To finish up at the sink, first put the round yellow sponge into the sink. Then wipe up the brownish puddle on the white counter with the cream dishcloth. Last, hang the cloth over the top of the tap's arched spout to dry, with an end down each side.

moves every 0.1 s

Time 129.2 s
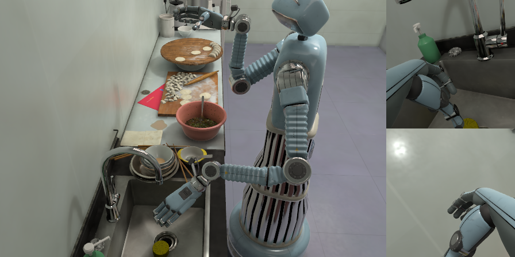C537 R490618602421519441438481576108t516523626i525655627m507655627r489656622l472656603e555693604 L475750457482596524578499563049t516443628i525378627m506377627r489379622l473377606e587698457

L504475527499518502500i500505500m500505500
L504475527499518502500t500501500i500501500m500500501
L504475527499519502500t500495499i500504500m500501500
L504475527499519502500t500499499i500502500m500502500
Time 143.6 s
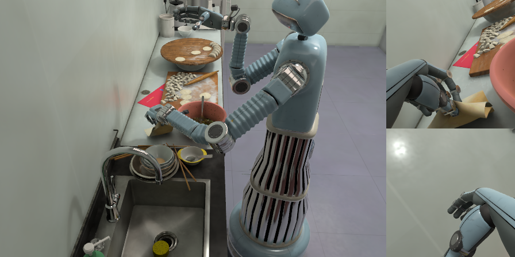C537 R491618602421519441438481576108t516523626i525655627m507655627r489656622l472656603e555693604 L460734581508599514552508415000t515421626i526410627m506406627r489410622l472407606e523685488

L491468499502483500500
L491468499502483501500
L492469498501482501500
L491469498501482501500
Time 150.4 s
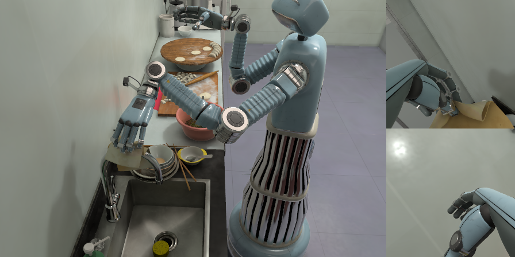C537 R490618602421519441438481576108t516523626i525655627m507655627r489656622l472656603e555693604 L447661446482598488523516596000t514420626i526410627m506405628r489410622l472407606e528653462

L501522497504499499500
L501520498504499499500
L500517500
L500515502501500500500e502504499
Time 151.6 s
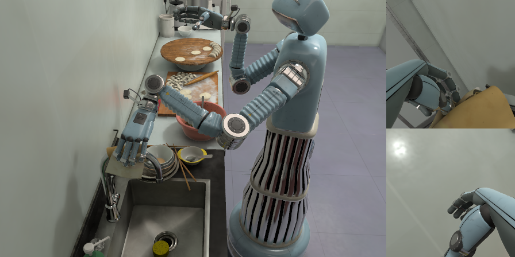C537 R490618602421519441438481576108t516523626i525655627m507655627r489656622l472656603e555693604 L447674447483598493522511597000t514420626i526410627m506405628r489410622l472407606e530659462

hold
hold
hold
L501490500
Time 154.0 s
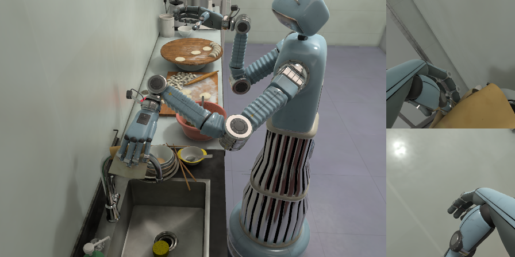C537 R490618602421519441438481576108t516523626i525655627m507655627r489656622l472656603e555693604 L449674447483598494522510597000t514420626i526410627m506405628r489410622l472407606e532658460

L501500502i496509497
Lt503489496i498502498m500502498r500495501l500495501
Lt502502500i499490500m500492499r500486501l499486501
Lt502509501i499483500m500487500l500481500
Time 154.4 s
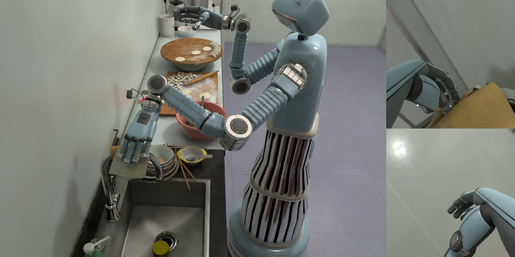C537 R490618602421519441438481576108t516523626i525655627m507655627r489656622l472656603e555693604 L449674447483598494522510597001t515419626i526403627m506400627r489400623l472397607e532659460

L500499499t502515501i499482500m500485500r500485500
L500499498t501513500i499487500m500490500r500490499l501491499
L500499497t501508499i500495500m500496500
L501500497t500505500
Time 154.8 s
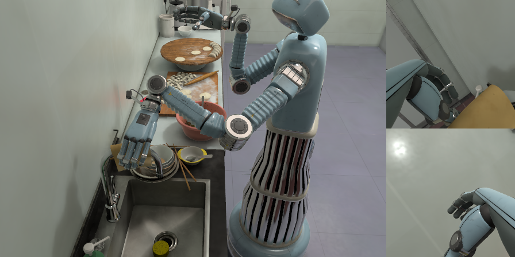C537 R490618602421519441438481576108t516523626i525655627m507655627r489656622l472656603e555693604 L449674446483598494522510597029t517434626i525388627m506388627r489388622l472385606e532658460

L501500497t500499501
L500499497t500497499
Lt500496497
hold
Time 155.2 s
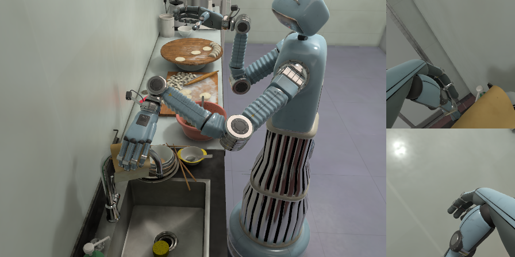C537 R490618602421519441438481576108t516523626i525655627m507655627r489656622l472656603e555693604 L449674445483598494522510597028t516433627i525388627m506388627r489388622l472385606e532658459

Lt500500499
hold
hold
hold
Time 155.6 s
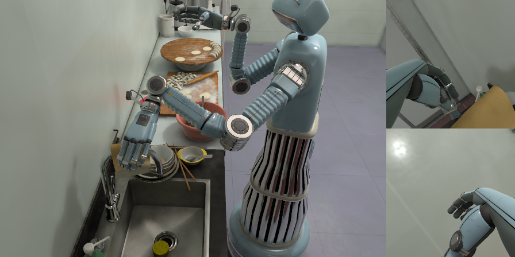C537 R490618602421519441438481576108t516523626i525655627m507655627r489656622l472656603e555693604 L449674445483598494522510597028t516433626i525388627m506388627r489388622l472385606e532658459

hold
hold
hold
hold
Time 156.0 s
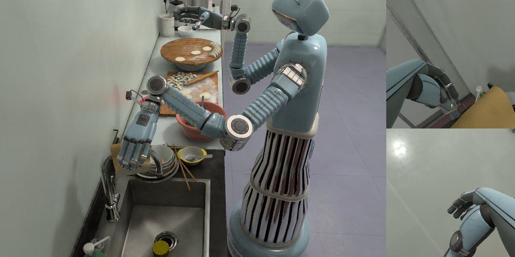C537 R490618602421519441438481576108t516523626i525655627m507655627r489656622l472656603e555693604 L449674445483598494522510597028t516433626i525388627m506388627r489388622l472385606e532658459

hold
hold
hold
hold
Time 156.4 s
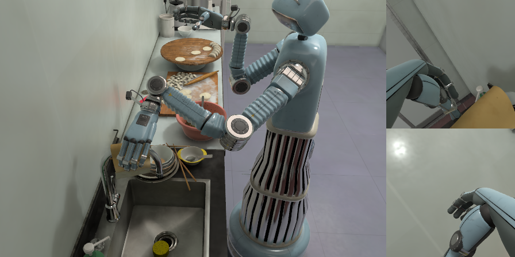C537 R490618602421519441438481576108t516523626i525655627m507655627r489656622l472656603e555693604 L449674445483598494522510597028t516433626i525388627m506388627r489388622l472385606e532658459

hold
hold
hold
hold
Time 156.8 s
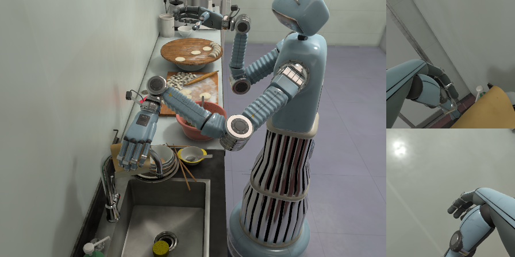C537 R490618602421519441438481576108t516523626i525655627m507655627r489656622l472656603e555693604 L449674445483598494522510597028t516433626i525388627m506388627r489388622l472385606e532658459

L500493498
L500485495500501501500
L501476496498504501500
L502469499497506501500t500507501i500494500m500494500r500494500l500494500e507484492
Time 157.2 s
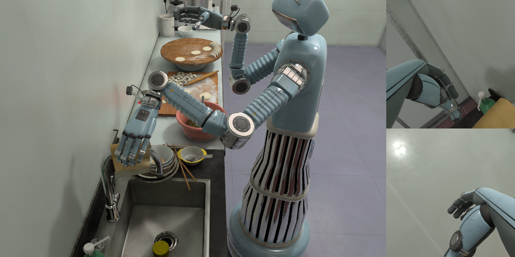C537 R490618602421519441438481576108t516523626i525655627m507655627r489656622l472656603e555693604 L449667444482598493525512596028t516433626i525388627m506388627r489388622l472385606e533655458

L503465507496509502500t500519502i500482500m500484500r500484501l500482500e507483492
L504464517495511502500t500529500i500475499m500477501r500473501l500472500e507485493
L506469529495512503500t500529501i500466500m500472500r500469501l500467497e505489495
L508474539495512503500t500525499i500478500m500475500r500477499
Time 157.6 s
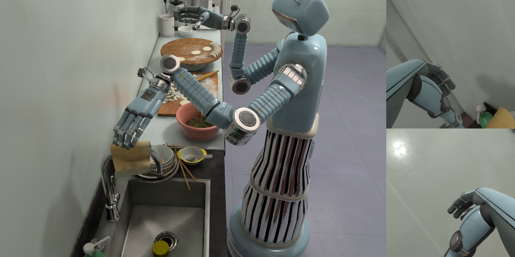C537 R491618602421519441438481576108t516523626i525655627m507655627r489656622l472656603e555693604 L451652453476596489540520589090t516463628i525354628m507359628r489355624l472347605e536649456

L509479541495512502500t500516499i500488499m500482498
L509481539496511502500t500512498i500494499m500490499r500492499
L507484533497509502500
L506488527497507501500
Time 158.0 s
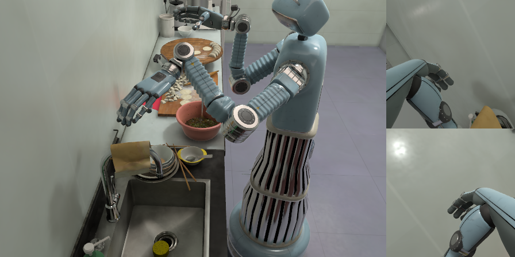C537 R491618602421519441438481576108t516523626i525655627m507655627r489656622l472656603e555693604 L454644468471595486552528581108t516478627i525345627m507345627r489345623l473346605e534647456

L504491520498506500500t500501499
L503494513499504500500t500499500
L501497506
hold
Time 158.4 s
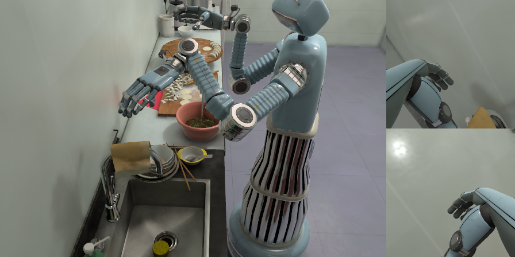C537 R491618602421519441438481576108t516523626i525655627m507655627r489656622l472656603e555693604 L455642473470594486556529578108t516477627i525345627m507345627r489344623l473346605e533647458

hold
hold
hold
hold
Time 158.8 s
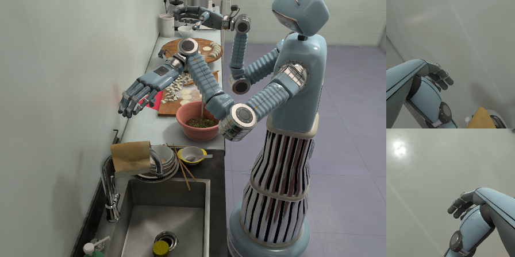C537 R491618602421519441438481576108t516523626i525655627m507655627r489656622l472656603e555693603 L455642473470594486556529578108t516477627i525345627m507345627r489344623l473346605e533647458

hold
hold
hold
hold
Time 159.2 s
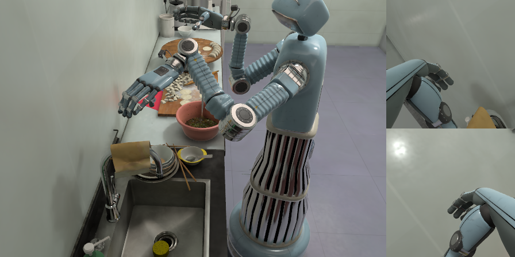C537 R490618602421519441438481576108t516523626i525655627m507655627r489656622l472656603e555693603 L455642473470594486556529578108t516477627i525345627m507345627r489344623l473346605e533647458

hold
hold
hold
hold
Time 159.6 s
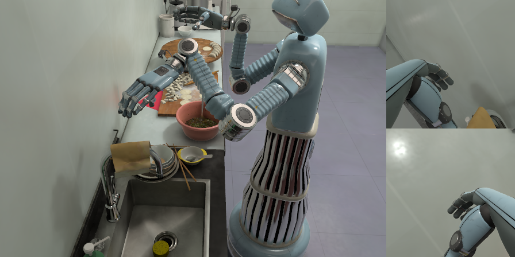C537 R490618602421519441438481576108t516523626i525655627m507655627r489656622l472656603e555693603 L455642473470594486556529578108t516477627i525345627m507345627r489344623l473346605e533647458

hold
hold
hold
hold
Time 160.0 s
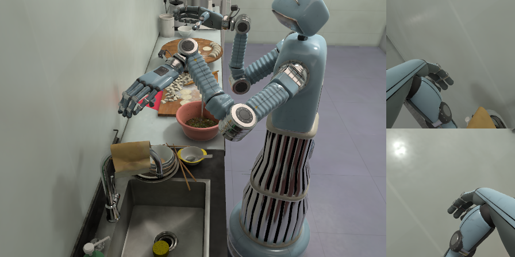C537 R490618602421519441438481576108t516523626i525655627m507655627r489656622l472656603e555693603 L455642473470594486556529578108t516477627i525345627m507345627r489344623l473346605e533647458

done
